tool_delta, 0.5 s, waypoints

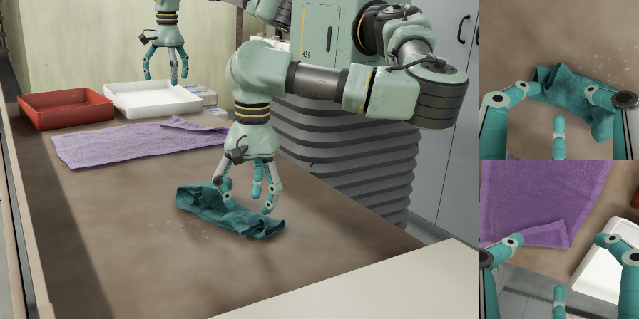R -201 285 1358, 0 100 -1, -37 1 93, 107, tips 0 -62 147, 53 31 147, -53 31 147. L 28 380 758, 1 100 -2, -97 0 -23, 58, tips 0 37 146, 32 -19 147, -32 -19 146. Base. Camera 440, 1 37 93, 100 -2 0

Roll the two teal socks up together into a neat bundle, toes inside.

R500500500500500500501i500500500m500500500 L505496546500497492501t500501500i501500500m499500500 B500501500
